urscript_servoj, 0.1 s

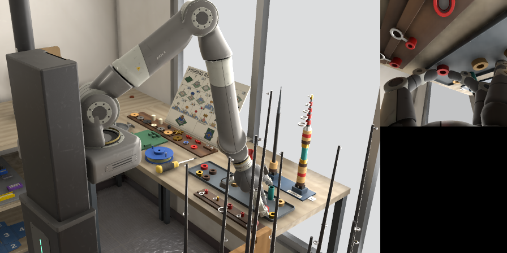R joints 27 46 -10 125 1 -19 -62, 479 -330 18, 32 -32 -89, 77 64 5, 22, tips 0 -25 158, 30 119 162, 0 20 160, -30 120 161. Torso joints 794. Base. Camera -603 -1043 856, 65 65 -39, 71 -70 1
servoj([0.4706, 0.7963, -0.1694, 2.1825, 0.0188, -0.3374, -1.0887])
rq_move(218)
set_thumb([0.000, -0.025, 0.158])
set_index([0.030, 0.119, 0.162])
set_middle([0.000, 0.020, 0.160])
set_ring([-0.030, 0.120, 0.161])
set_torso([0.794])
set_base([0.000, 0.000, 0.0000])

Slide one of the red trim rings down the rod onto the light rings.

servoj([0.4696, 0.7717, -0.1714, 2.1918, 0.0102, -0.3205, -1.0922])
rq_move(243)
set_thumb([0.000, -0.019, 0.156])
set_index([0.030, 0.111, 0.168])
set_middle([0.000, 0.012, 0.157])
set_ring([-0.030, 0.112, 0.167])
set_base([0.000, 0.000, -0.0002])
